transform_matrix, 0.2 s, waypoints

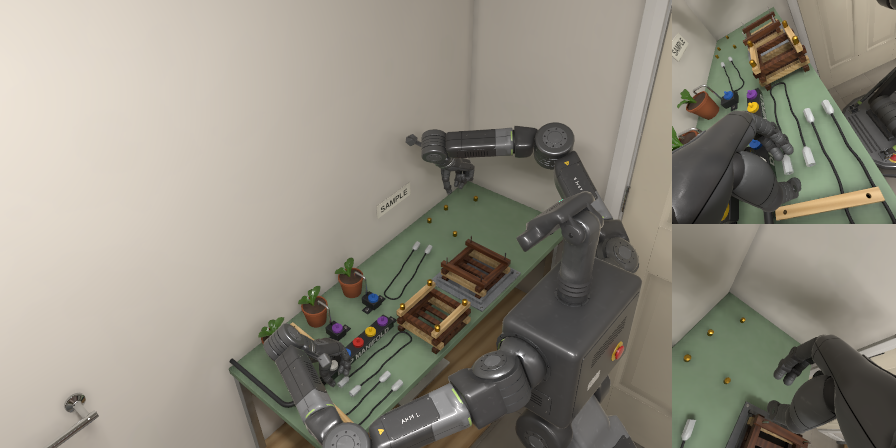R 536 -318 242, -2 2 -100, -5 -100 -2, 26, tips 15 27 125, 24 67 126, 7 68 126, -10 41 66, -21 39 59. L 412 319 89, -19 -1 -98, -11 99 2, 29, tips 15 -25 124, 23 -69 126, 6 -69 125, -10 -40 66, -21 -39 60. Base. Camera -375 939 1391, 59 -51 -63, -71 -70 -10
right matrix: 0.999 -0.049 -0.023 0.536 -0.049 -0.999 0.020 -0.318 -0.024 -0.019 -1.000 0.242; gripper: 0.026; thumb: 0.015 0.027 0.125; index: 0.024 0.067 0.126; middle: 0.007 0.068 0.126; ring: -0.010 0.041 0.066; little: -0.021 0.039 0.059
left matrix: -0.976 -0.109 -0.191 0.412 -0.110 0.994 -0.006 0.319 0.190 0.015 -0.982 0.089; gripper: 0.029; thumb: 0.015 -0.025 0.124; index: 0.023 -0.069 0.126; middle: 0.006 -0.069 0.125; ring: -0.010 -0.040 0.066; little: -0.021 -0.039 0.060
base: 0.000 0.000 0.000

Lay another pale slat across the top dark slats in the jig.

right matrix: 0.999 -0.049 -0.023 0.536 -0.049 -0.999 0.022 -0.318 -0.024 -0.020 -1.000 0.242; thumb: 0.015 0.026 0.125
left matrix: -0.978 0.039 -0.206 0.405 0.038 0.999 0.010 0.352 0.206 0.002 -0.979 0.064; ring: -0.010 -0.040 0.065
